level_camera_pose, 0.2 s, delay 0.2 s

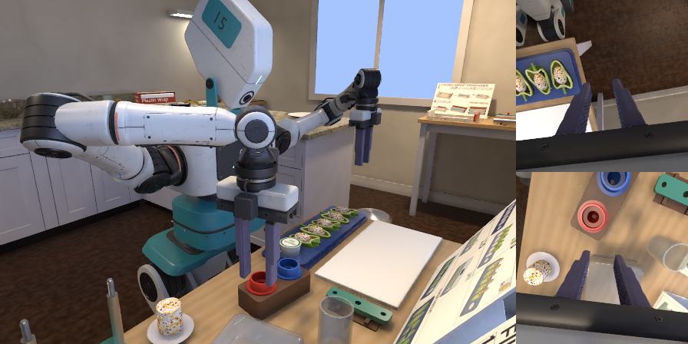R -2 347 524, 1 100 1, 88 0 -47, 40. L 340 298 1089, 0 100 0, 67 0 74, 36. Base. Camera 466, 0 29 96, 100 1 0
R499587381501600501588500453040 L585574522500600500567500574036 B500500500

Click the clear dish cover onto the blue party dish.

R489587350500600500588500453040 L585575522500600500567500574036
